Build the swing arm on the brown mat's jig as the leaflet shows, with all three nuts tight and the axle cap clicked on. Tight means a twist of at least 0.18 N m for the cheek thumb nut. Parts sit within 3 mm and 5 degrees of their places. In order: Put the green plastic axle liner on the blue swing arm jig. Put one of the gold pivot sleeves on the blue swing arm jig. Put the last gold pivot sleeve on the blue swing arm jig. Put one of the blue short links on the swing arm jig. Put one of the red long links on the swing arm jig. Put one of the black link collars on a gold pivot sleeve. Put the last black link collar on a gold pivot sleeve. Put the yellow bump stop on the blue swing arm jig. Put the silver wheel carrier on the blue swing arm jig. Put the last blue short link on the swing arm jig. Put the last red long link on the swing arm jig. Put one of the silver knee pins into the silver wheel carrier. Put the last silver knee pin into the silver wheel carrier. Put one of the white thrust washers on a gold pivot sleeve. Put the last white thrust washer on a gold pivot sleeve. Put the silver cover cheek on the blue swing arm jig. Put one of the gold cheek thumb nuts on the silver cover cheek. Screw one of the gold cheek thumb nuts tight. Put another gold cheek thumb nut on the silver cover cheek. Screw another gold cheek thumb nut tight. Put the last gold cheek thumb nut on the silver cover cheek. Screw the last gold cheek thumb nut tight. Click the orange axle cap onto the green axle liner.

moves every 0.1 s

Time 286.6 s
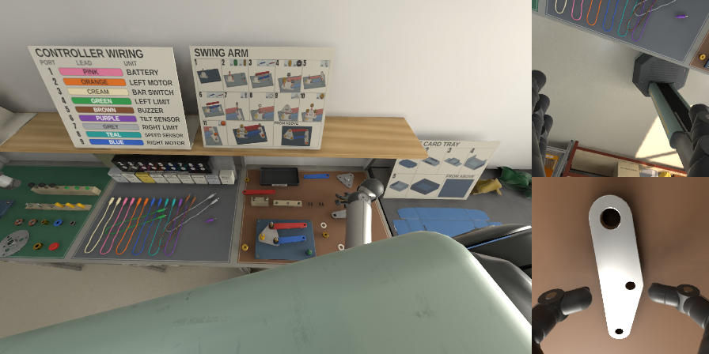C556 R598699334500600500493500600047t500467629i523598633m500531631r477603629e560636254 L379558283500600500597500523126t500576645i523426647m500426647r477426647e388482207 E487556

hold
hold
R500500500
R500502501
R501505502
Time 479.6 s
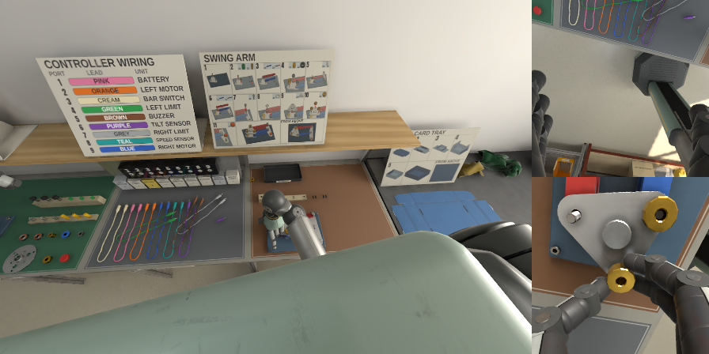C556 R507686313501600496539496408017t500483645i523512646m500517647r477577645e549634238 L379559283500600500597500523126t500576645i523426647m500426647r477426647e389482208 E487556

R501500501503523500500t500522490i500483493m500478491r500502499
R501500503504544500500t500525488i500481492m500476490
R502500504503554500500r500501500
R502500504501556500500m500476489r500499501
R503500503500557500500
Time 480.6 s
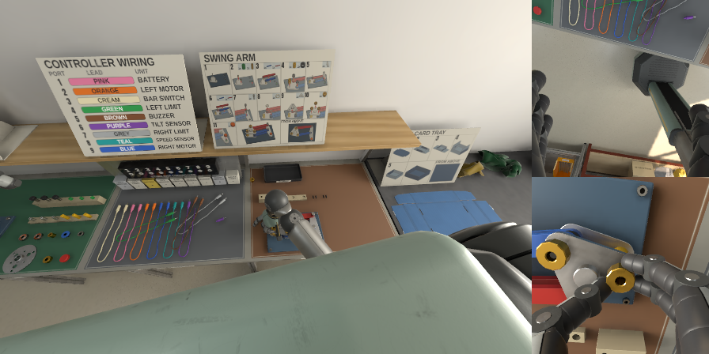C556 R509686315500600500401500487015t500484644i523510646m500517646r477578645e563635242 L379559283500600500597500523126t500576645i523426647m500426647r477426647e389482208 E487556

R505500499500555500500
R505500498500555500500e515500511
R505500497500556500500e515499512
R504500496500556500500e512499511
R503500495500556500500e510499511
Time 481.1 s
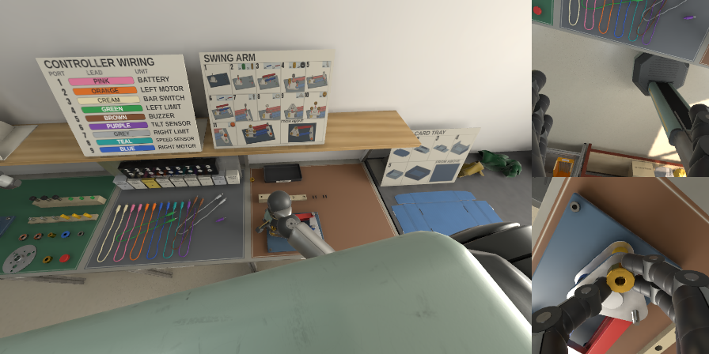C556 R511686314499600501440499580015t500484644i523510646m500517646r477578645e570635247 L379559283500600500597500523126t500576645i523426647m500426647r477426647e389482208 E487556

R502500495499556500500e509499512
R501500495499556500500e507499514
R500500495499556500500e507499515
R499500495499557500500e506498516
R498500495499556500500e504498517
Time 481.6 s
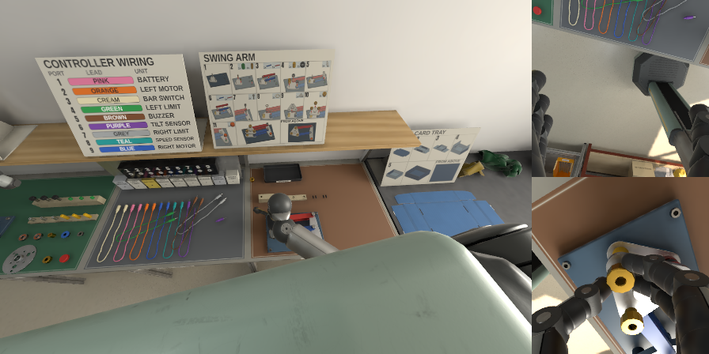C556 R511686312499600501541499591015t500484644i523510646m500517646r477578645e574634254 L379559283500600500597500523126t500576645i523426647m500426647r477426647e388482208 E487556

R498500496499556500500e502498517
R497500497499552500500e501498516
R498500498499532500500
R500500498500511500500
hold
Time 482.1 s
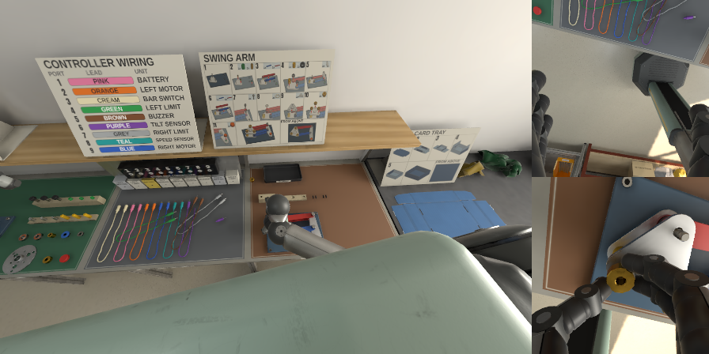C556 R510687311500600501591500542015t500484644i523510646m500517646r477578645e576633261 L379559283500600500597500523126t500576645i523426647m500426647r477426647e388482208 E487556

hold
Rt500519492i500487494m500482493
R501500499499495500500t500506498i500495498m500494498
R503497501499475500500t500499500i500501500m500500501
R505495502500455500500m500501500
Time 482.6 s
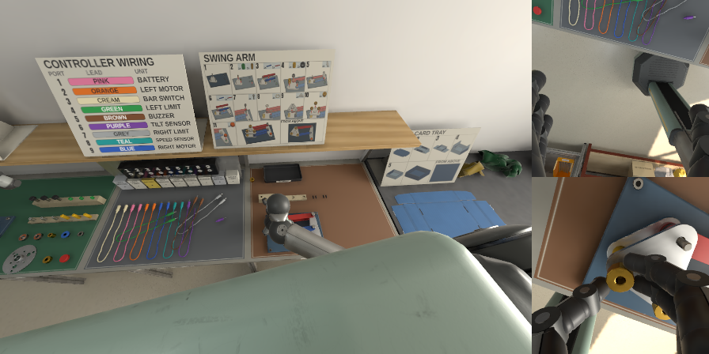C556 R510686311500600500578500563019t500481645i523513646m500518647r477578645e576633260 L379559283500600500597500523126t500576645i523426647m500426647r477426647e389482207 E487556

R505496503500446500500
R504498504500443501500t500501499i500500499m500501499
R502499504500444501500t500499499i500502499m500503499
R502499504501444500500t500496499i500507500m500504500r500508496
R500499504501444500500t500495499i500509500r500514492
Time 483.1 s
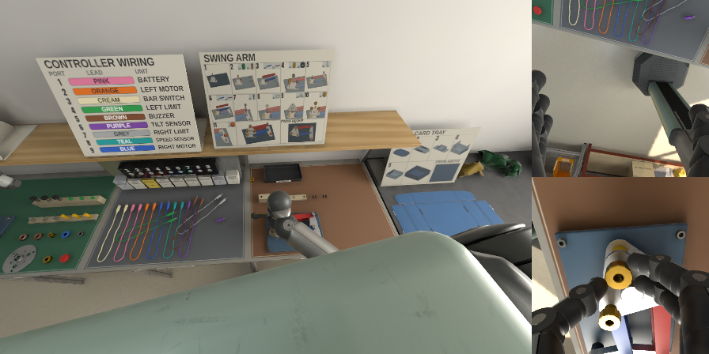C556 R511685314500600500483500598025t500478644i523517646m500521646r477582644e573634252 L379559283500600500597500523126t500576645i523426647m500426647r477426647e388482208 E487556

R500500503500444501500t500496500i500507501m500501501r500517489
R499500502500444501500t500499500r500513491
R499500502501444500500t500500501r500511492
R498499501501444500500
R497499500500444500500r500505496
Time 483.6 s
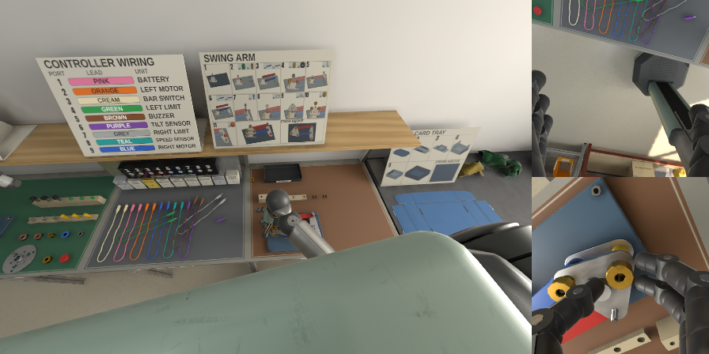C556 R510685315500600500405500533028t500476645i523522647m500522647r477600631e567635245 L379559283500600500597500523126t500576645i523426647m500426647r477426647e388482208 E487556

R497499500500445500500e489501495
R497500500500444501500r500502498
R498500499500443501500
R498499497500444500500
R498499496501444500500
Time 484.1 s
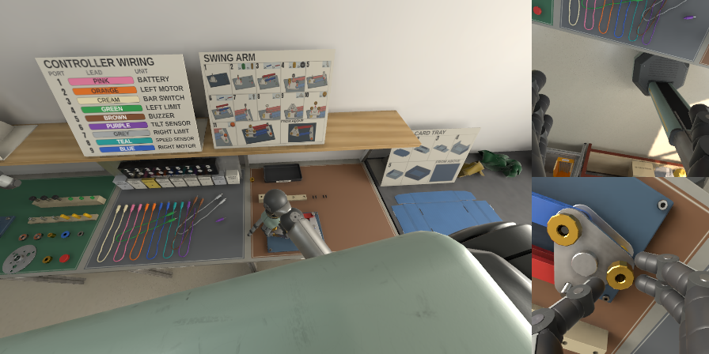C556 R508685315500600500426500433028t500476645i523522647m500522647r477602629e561635241 L379559283500600500597500523126t500576645i523426647m500426647r477426647e389482208 E487556

R498500496501445500500
R499500496500444500500e490499496
R500500496500445500500e490499495
R501500495500444500500e488499494
R502501495500448500500e489499495
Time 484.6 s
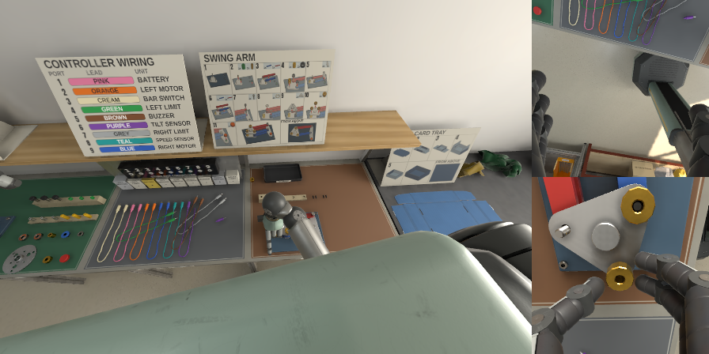C556 R507686313500600500521500402028t500476645i523522647m500522647r477602629e555635238 L379559283500600500597500523126t500576645i523426647m500426647r477426647e389482208 E487556

R501501497500468500500
R501500499500489500500
hold
R501499500500500501500
hold
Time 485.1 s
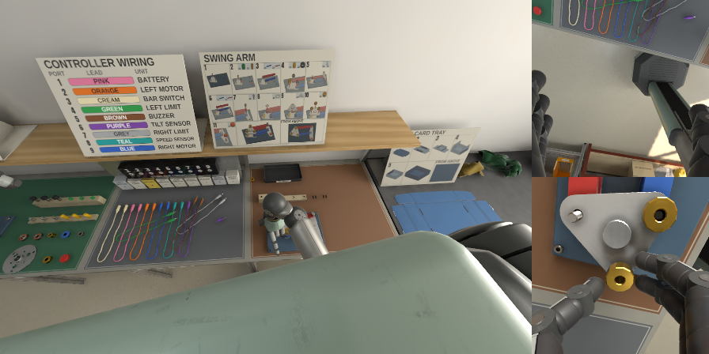C556 R507686312500600500540500408028t500476645i523522647m500522647r477602629e553635237 L379559283500600500597500523126t500576645i523426647m500426647r477426647e388482208 E487556

hold
Rt500502500i500498500m500497500
R501500499501501500500t500506500i500495500m500494500
Ri500495500m500494500
R501499499500501500500t500506500i500495500m500494500
Rt500506500i500495500m500499499
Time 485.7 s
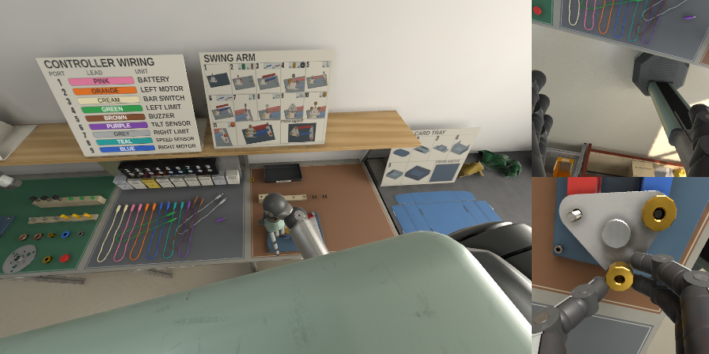C556 R507686312500600501539501408019t500481645i523517647m500517648r477602629e554635237 L379559283500600500597500523126t500576645i523426647m500426647r477426647e388482208 E487556

R501500500500501500500t500500499i500495500
Rt500500499i500495500
R502499499500504500500t500503499i500499500m500498499
R501499501500524500500t500513496i500493497m500490497r500497502
R501500503500545500500t500521491i500488494m500484494r500495504
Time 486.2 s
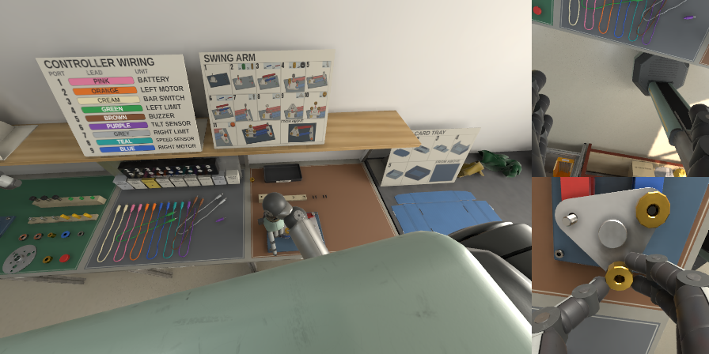C556 R507686313500600501523501403017t500482645i523513647m500517646r477602630e555635238 L379559283500600500597500523126t500576645i523426647m500426647r477426647e389482208 E487556

R502500503500554500500t500522490i500485493m500483494r500494505
R503499503500556500500t500523489i500484493m500481493r500494505
R503499502500556500500t500525488i500482492m500480492r500494505
R504499502500555501500t500526487i500481491m500479491r500493505
R504499501500556501500i500482491r500493504
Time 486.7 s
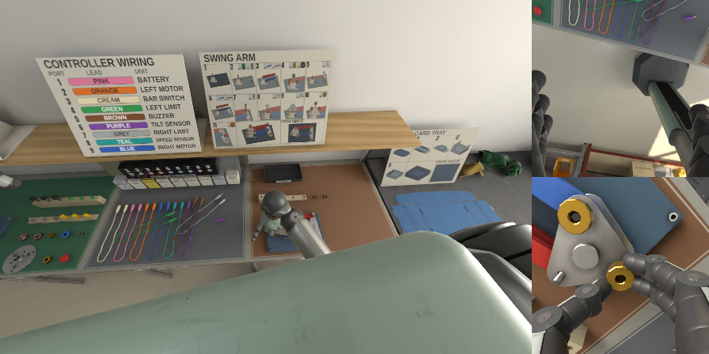C556 R508686315500600501428500431014t500484645i523512646m500516646r477593637e561635241 L379559283500600500597500523126t500576645i523426647m500426647r477426647e389482207 E487556

R504499501500556500500r500493504
R505499500500556500500m500479491r500493504
R505499499500556500500r500494503
R504499499500556500500r500494503e513500511
R504499498500557500500r500495503e513500512
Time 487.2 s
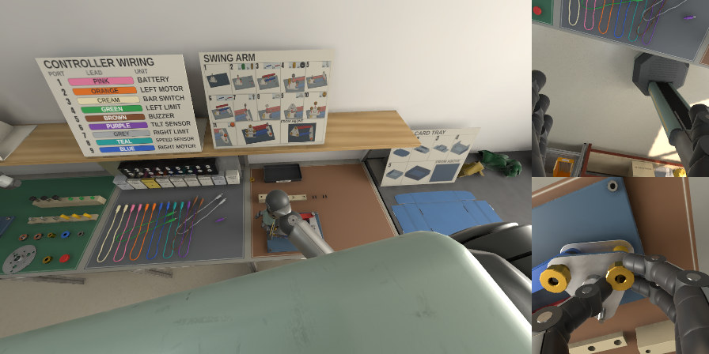C556 R510686315500600501404500529014t500484645i523512646m500516646r477583642e567635245 L379559283500600500597500523126t500576645i523426647m500426647r477426647e388482208 E487556

R504499497500556500500e510499510
R503499497500555500500r500496502e509499510
R503499497500555500500
R502499497500556501500
R501499497500556501500
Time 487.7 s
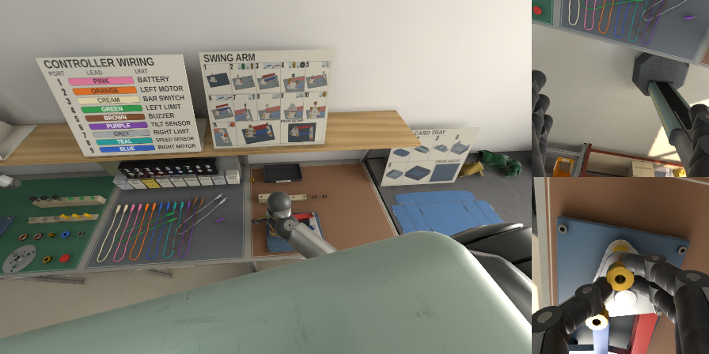C556 R511686314500600501479499598014t500484645i523512646m500516646r477578645e572635250 L379559283500600500597500523126t500576645i523426647m500426647r477426647e388482208 E487556

R500499497500556500500
R500499497500556500500e507498520
R499499497500556500500
R499499498500555500500
R499499499500552500500
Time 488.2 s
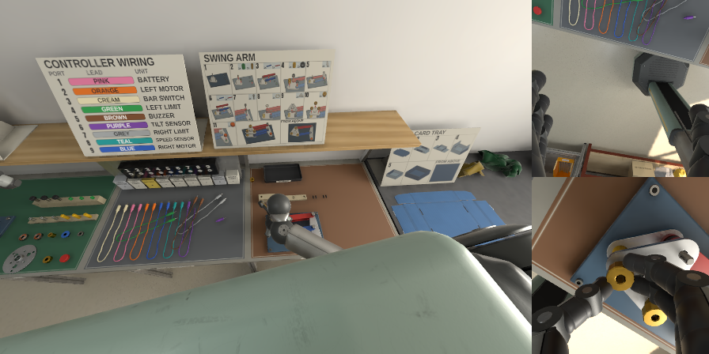C556 R510686311500600501575499566014t500484645i523512646m500516646r477577645e576633259 L379559283500600500597500523126t500576645i523426647m500426647r477426647e389482208 E487556

R500499500500532500500
R501499501500512500500
hold
hold
Rt500520491i500486494m500484494
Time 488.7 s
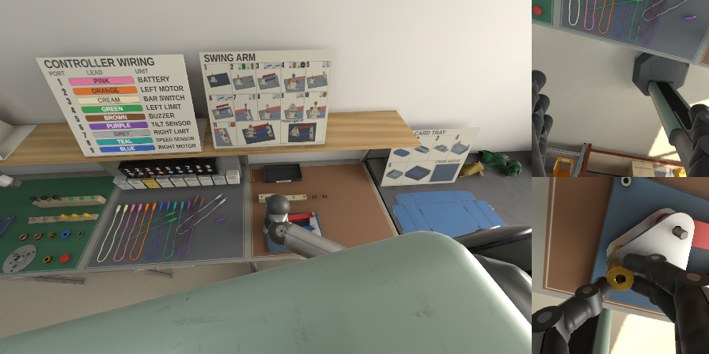C556 R510686311500600501591499541014t500484645i523511646m500516646r477577645e576633262 L379559283500600500597500523126t500576645i523426647m500426647r477426647e389482208 E487556

R502498501500495501500t500507497i500495498m500494498
R503498502500475501500t500499500i500501500m500501500
R504497503500454500500
R504497504501445500500m500501500
R503499503501444500500t500501500i500501500m500501500
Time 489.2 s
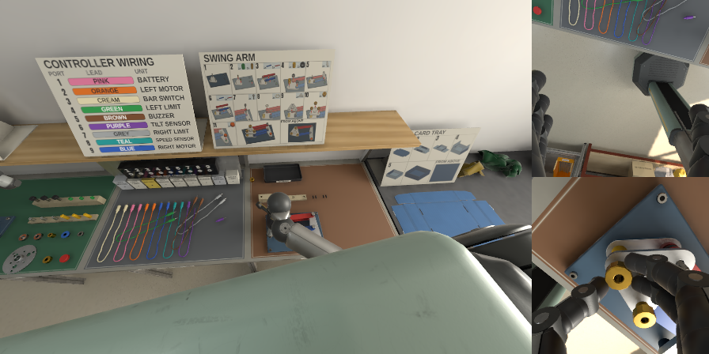C556 R511686312500600501545500589020t500480646i523513646m500518647r477577645e575634257 L379559283500600500597500523126t500576645i523426647m500426647r477426647e388482208 E487556

R502500503500443500500t500500499i500503500m500503500
R502499504500444500500t500497499i500507500m500505500r500508496e493502489
R501499504500444501500t500496499i500507500r500514492e492502489
R500500503500444501500t500496499m500502500r500514492
R499500502500444500500t500498500r500513492
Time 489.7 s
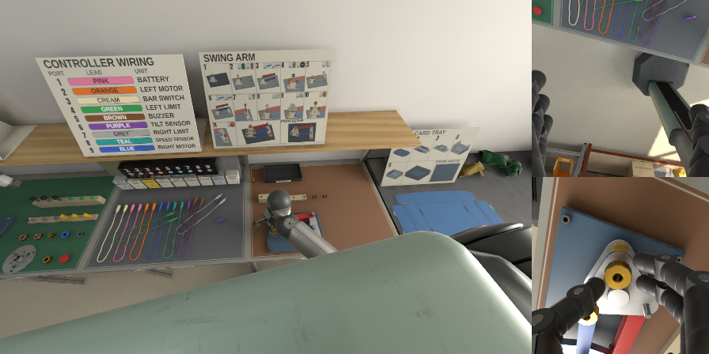C556 R511685315500600500444500583028t500476645i523520646m500522647r477591638e571635249 L379559283500600500597500523126t500576645i523426647m500426647r477426647e388482208 E487556

R498500501501444500500r500510494
R498499501501444501500t500501501r500508494
R498499501500444500500t500501500r500506495
R497499500500444500500
R497500500500444500500
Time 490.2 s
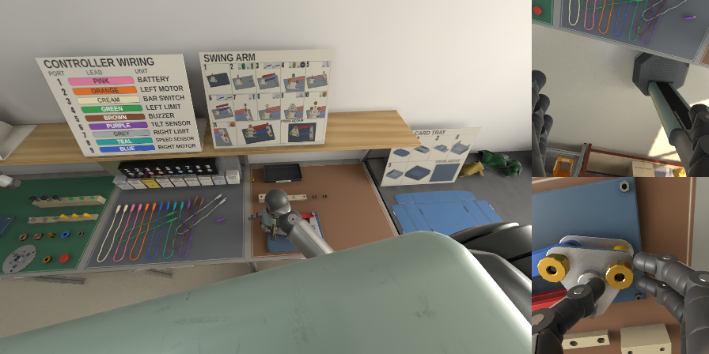C556 R509685315500600500400500491028t500477645i523521646m500522647r477601630e565635244 L379559283500600500597500523126t500576645i523426647m500426647r477426647e389482208 E487556

R497500498500444501500
R498499497500445501500r500501499
R498499496501444500500
R498499496501444500500
R499500496500444500500e491499495
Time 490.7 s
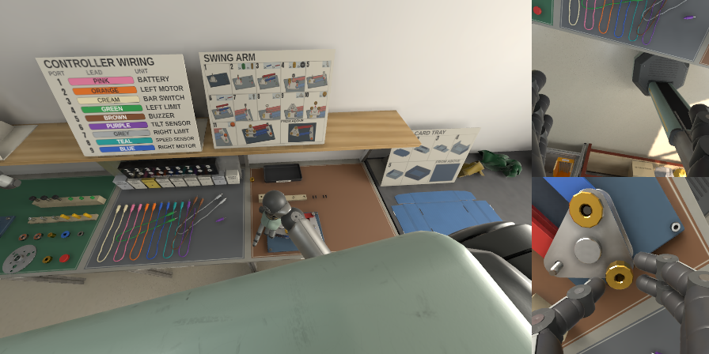C556 R507685314500600501460501408028t500477645i523521646m500522647r477603629e559635240 L379559283500600500597500523126t500576645i523426647m500426647r477426647e389482208 E487556

R500500496500444500500
R501501496500444500500
R502501495500448500500
R502501497500468500500
R501500499500490500500
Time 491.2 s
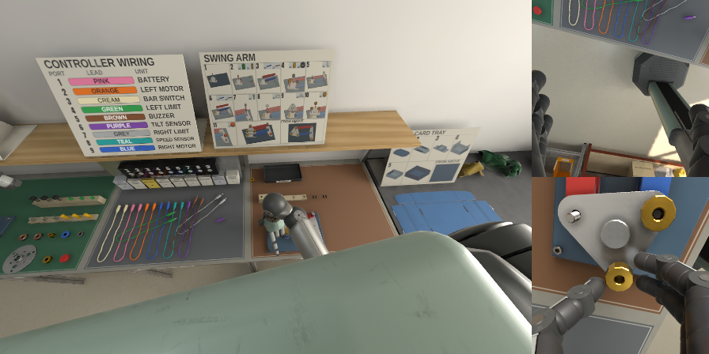C556 R507686312500600500539500408028t500477645i523521646m500522647r477603629e554635237 L379559283500600500597500523126t500576645i523426647m500426647r477426647e389482208 E487556

hold
R501499499500500500500
Rt500501500i500499500m500498500
Rt500505500i500496500m500495500
R501500500501501501500m500495500
Rt500505500i500496500m500495500
R502499499500501500500t500505500i500496500m500495500
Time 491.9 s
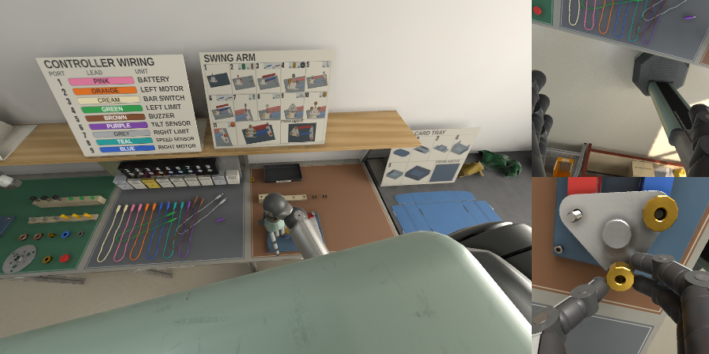C556 R507686312499600501539501408020t500481645i523517646m500518647r477603629e554635237 L379559283500600500597500523126t500576645i523426647m500426647r477426647e389482208 E487556

Rt500499500i500496500m500500499
R501500500500501500500t500499500i500496501
Ri500496500m500500499
R501499500500504500500t500501500i500501500
R501499501500524500500t500511496i500493497m500492498r500497502
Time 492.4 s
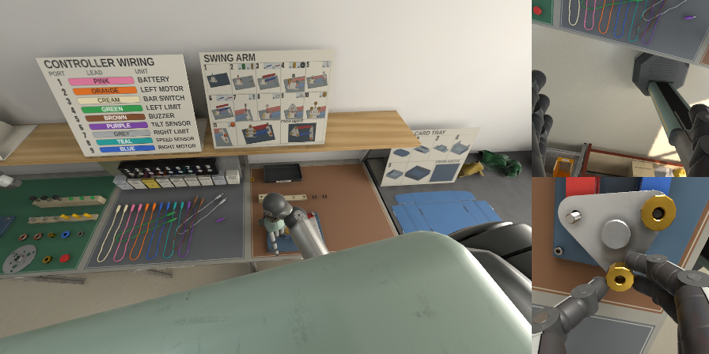C556 R507686312500600501536501407021t500480645i523514647m500519646r477603629e554635237 L379559283500600500597500523126t500576645i523426647m500426647r477426647e389482208 E487556

R501499502500545500500t500519492i500487494m500486495r500494505
R501499503500554500500t500521490i500485493m500484494r500494505
R502499503500555501500t500522489i500485493m500483493r500494505
R503499503500556501500t500524488i500483492m500481492r500494505
R504499502500556500500t500524488i500482492m500480492r500493505
